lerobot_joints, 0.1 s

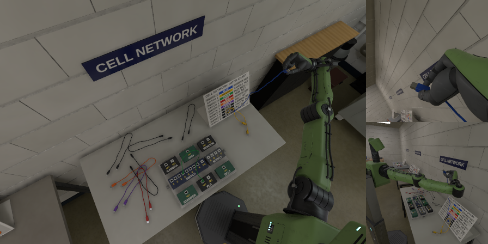R joints 14 89 11 113 162, 282 -641 1523, 37 92 -8, 84 -30 45, 3, tips 17 34 124, 16 58 125, 7 45 63, -10 44 55. Torso joints 936. Base. Camera 459 58 2116, 18 -38 -91, -89 -46 2
{"j1.pos": 13.6, "j2.pos": 88.8, "j3.pos": 11.3, "j4.pos": 112.8, "j5.pos": 161.7, "grip.pos": 3, "thumb_x.pos": 16.8, "thumb_y.pos": 33.5, "thumb_z.pos": 124.2, "index_x.pos": 15.8, "index_y.pos": 58.2, "index_z.pos": 125.3, "middle_x.pos": 6.7, "middle_y.pos": 44.9, "middle_z.pos": 62.6, "ring_x.pos": -10.2, "ring_y.pos": 43.8, "ring_z.pos": 55.1, "t1.pos": 936.3, "forward.pos": 0.0, "left.pos": 0.0, "turn_left.pos": 0.0}

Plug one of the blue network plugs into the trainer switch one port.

{"j1.pos": 13.6, "j2.pos": 88.8, "j3.pos": 11.3, "j4.pos": 112.8, "j5.pos": 161.7, "grip.pos": 0, "thumb_x.pos": 18.4, "thumb_y.pos": 47.2, "thumb_z.pos": 120.0, "index_x.pos": 18.2, "index_y.pos": 44.9, "index_z.pos": 120.4, "middle_x.pos": 6.7, "middle_y.pos": 45.0, "middle_z.pos": 62.8, "ring_x.pos": -10.2, "ring_y.pos": 43.8, "ring_z.pos": 55.0, "t1.pos": 936.3, "forward.pos": 0.2, "left.pos": 0.0, "turn_left.pos": 0.0}
